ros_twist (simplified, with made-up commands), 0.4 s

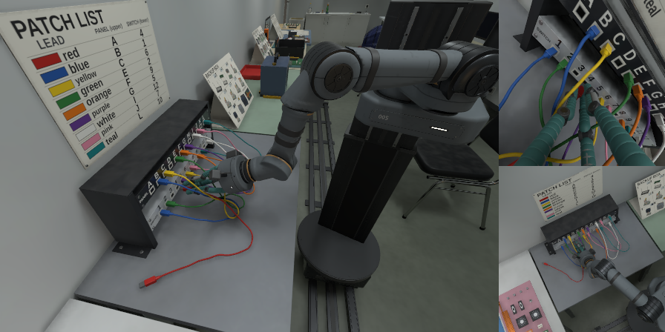R 516 -466 89, 30 -84 -45, 15 -42 89, 16. Base. Camera 843 -49 576, -66 -41 -63, -52 86 -1

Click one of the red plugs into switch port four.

twist: {linear: {x: 0.003, y: -0.024, z: 0.000}, angular: {x: 0.02, y: 0.02, z: 0.00}}
gripper: {position: 0.000}
cmd_vel: {linear: {x: 0.000, y: 0.000}, angular: {z: 0.000}}
